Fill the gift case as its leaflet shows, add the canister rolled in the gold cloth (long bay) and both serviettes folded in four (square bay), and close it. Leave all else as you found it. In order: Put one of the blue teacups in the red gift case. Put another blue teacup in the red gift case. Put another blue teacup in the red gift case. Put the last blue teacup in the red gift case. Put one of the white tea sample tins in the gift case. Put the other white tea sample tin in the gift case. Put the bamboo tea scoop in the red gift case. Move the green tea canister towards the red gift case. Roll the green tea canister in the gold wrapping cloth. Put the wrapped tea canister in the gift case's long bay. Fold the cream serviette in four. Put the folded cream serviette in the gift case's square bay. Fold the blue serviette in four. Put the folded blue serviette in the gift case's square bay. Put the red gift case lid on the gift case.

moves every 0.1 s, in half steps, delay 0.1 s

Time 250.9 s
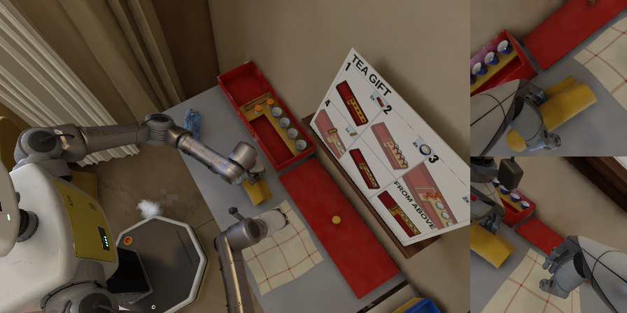C566 R516762298500600500587500549020t516533634i525569636m506569635r488569631e492708196 L495780344459588477423453457064t512489634i525409636m507409636r488409631e414731379

Lt500499500
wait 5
L496498500504500493500
L493498501508500486500
L491496500512500479500
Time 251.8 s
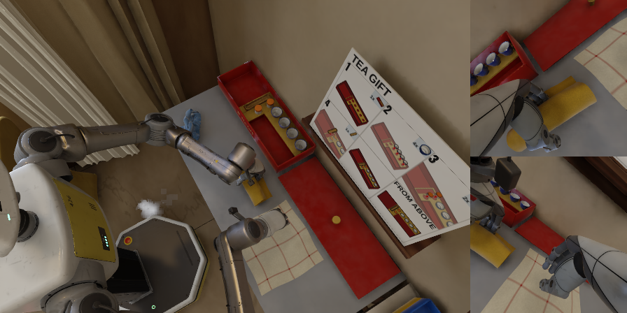C566 R516762298500600500587500549020t516533634i525569636m506569635r488569631e492708196 L495780344463591480421458456063t512489634i525409636m507409636r488409631e412733380

L489496499516498472500
L489496499517498470500e469516515
L490498497517500470500e469516515
L490498497517500470500e469518510
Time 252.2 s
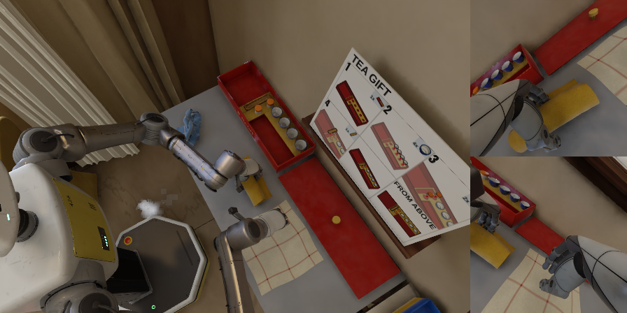C566 R516762298500600500587500549020t516533634i525569636m506569635r488569631e492708196 L495779344481598490415478452063t512489634i525409636m507409636r488409631e407736382

L490500497518500469500
L489500499518500469500
L489500499517500470500
L490500497517500470500
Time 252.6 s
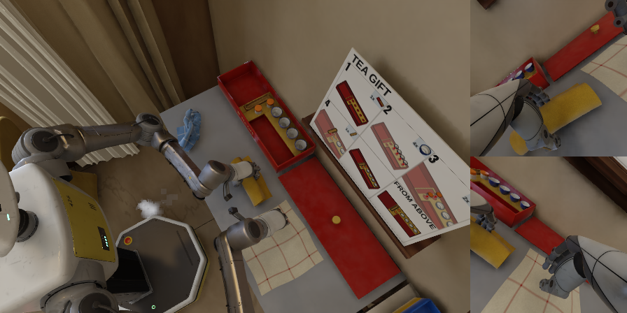C566 R516762298500600500587500549020t516533634i525569636m506569635r488569631e492708196 L494779344507600504413508451063t512489634i525409636m507409636r488409631e398741384

L490502497518500469500
L489502499518500469500
L489504499517500470500e477514501
L491502500514500476500
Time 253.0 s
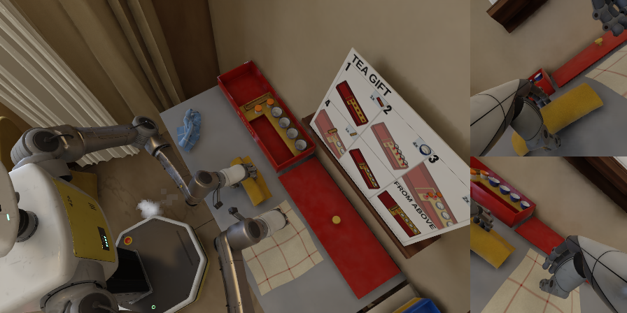C566 R516762298500600500587500549020t516533634i525569636m506569635r488569631e492708196 L493779344526595515417530453063t512489634i525409636m507409636r488409631e393745383

L494502499510500483500
L496502500505500491500
hold
hold
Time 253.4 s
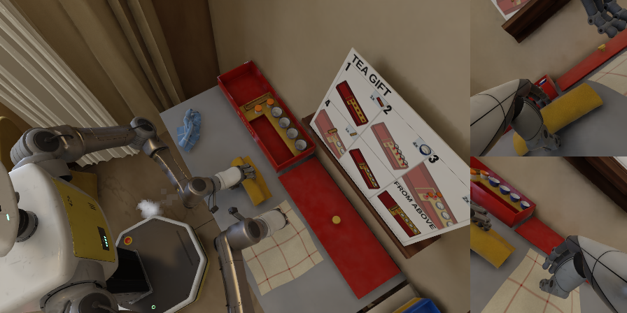C566 R516762298500600500587500549020t516533634i525569636m506569635r488569631e492708196 L493780344536591521421542455063t512489634i525409636m507409636r488409631e390747383

hold
Lt500497500i500503500m500504500r500503500
Lt501494500i500506500m500507500r500507500
Lt501491500i500509500m500510500r500510500
Lt502490500i500511500m500512500r500511500
Lt502490500i500511500m500512500r500511500
